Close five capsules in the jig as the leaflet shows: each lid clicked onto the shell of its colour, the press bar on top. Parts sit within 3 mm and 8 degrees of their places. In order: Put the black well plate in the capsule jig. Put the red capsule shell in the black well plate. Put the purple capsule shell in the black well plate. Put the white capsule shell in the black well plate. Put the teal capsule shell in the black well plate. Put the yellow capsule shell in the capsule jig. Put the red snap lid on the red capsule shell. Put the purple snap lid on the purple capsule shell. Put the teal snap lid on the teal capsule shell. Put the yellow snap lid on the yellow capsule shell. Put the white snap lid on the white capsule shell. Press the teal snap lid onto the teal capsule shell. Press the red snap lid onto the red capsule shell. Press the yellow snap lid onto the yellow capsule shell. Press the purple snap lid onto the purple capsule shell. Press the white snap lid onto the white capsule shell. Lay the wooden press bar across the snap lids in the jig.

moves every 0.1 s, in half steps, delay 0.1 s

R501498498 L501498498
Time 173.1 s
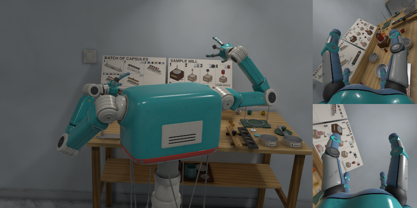C519 R591588749470508595585457530126t500427623i572500623m500572623r428500623e650642705 L468637712581507559559497419126t500573623i573500623m500427623r427500623e405689639

R501492498 L501492498e491488495
R501478498e493484508 L501476498e476462489
R501460498e491470514 L501460498e470440487
R501450498e492460512 L501452498e472432488
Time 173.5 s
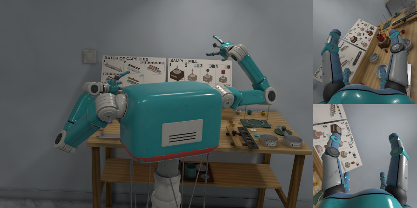C519 R591585749470507595585457530126t500427623i572500623m500572623r428500623e650640706 L468634712581507559559497419126t500573623i573500623m500427623r427500623e402685638

R501450498e493456508 L501450498e475432491
R501454498e495460509 L500452500e479438493
R500462500e493470508 L500462500e483446488
R499478502e491486507 L500480500e489460483
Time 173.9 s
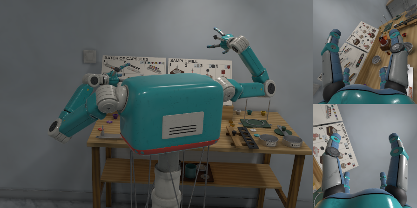C519 R591575749471508595585457530126t500427623i572500623m500572623r428500623e648631708 L468623712581507559559497419126t500573623i573500623m500427623r427500623e396670636

Le493482489
hold
R501498498
hold
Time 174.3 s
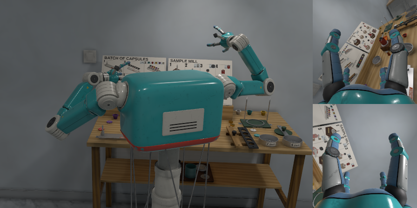C519 R591574749470508595585457530126t500427623i572500623m500572623r428500623e647629709 L468622712580507559559497419126t500573623i573500623m500427623r427500623e395665634

hold
L501496498 B495500500
B483500500
B472500500
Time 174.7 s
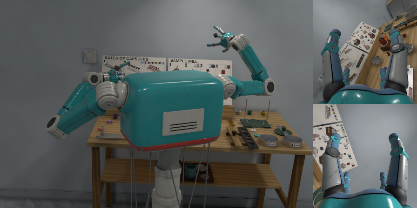C519 R591574748471508595585457530126t500427623i572500623m500572623r428500623e648629708 L468622711581507559559496419126t500573623i573500623m500427623r427500623e395665633

B470500500
B479500500
hold
hold
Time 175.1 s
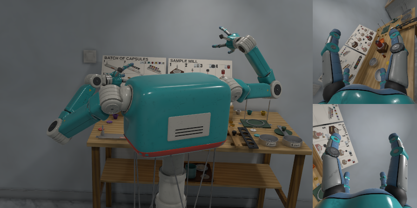C519 R596573736470507595585457530126t500427623i572500623m500572623r428500623e652629698 L473622699580507559559497419126t500573623i573500623m500427623r427500623e399665623

hold
hold
hold
hold
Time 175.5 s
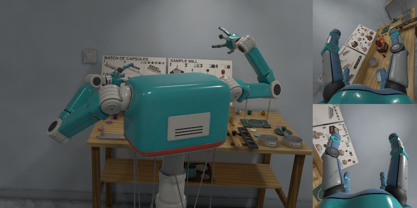C519 R596573737470507595585457530126t500427623i572500623m500572623r428500623e652629697 L473622700581507559559497419126t500573623i573500623m500427623r427500623e399665623

R508516503494502500500t500502500i498500500m500498500r502500500
R518536498487506502500t500511500i489500500m500489500r511500500
R529560497480508502500t500512500i488500500m500488500r512500500e507536475
R538578501472510501500t500510499i489500499m500489499r511500499e526538444
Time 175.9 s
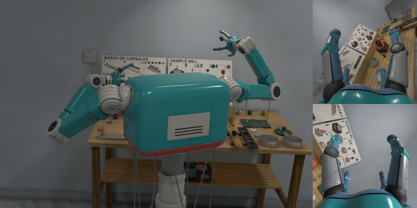C519 R598579737473514595586460530118t500434624i566500624m500566624r434500624e652631697 L473622700581507559559497419126t500573623i573500623m500427623r427500623e399665623

R542586500467514503500t500507499i490500499m500490499r510500499e543524413
R542588496465514503500t500506500i489500500m500489500r511500500e545512401
R540586495463514502500t500505500i488500500m500488500r512500500e528512425
R537584498463514502500t500506500i488500500m500488500r512500500e512520453
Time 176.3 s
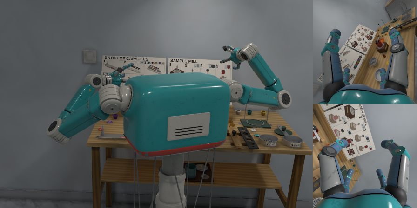C519 R607600737482537591590469531095t500444623i553500623m500553623r447500623e660637680 L473622700581507559559497419126t500573623i573500623m500427623r427500623e399665623

R534584499465514503500t500507500i495500500m500495500r505500500e504522463
R535582496465514503500t500508500i495500500m500495500r505500500e511508451
R536578494465514503500t500509500i497500500m500497500r503500500e513500450
R534578493465514503500t500499500i495500500m500495500r505500500e513492452
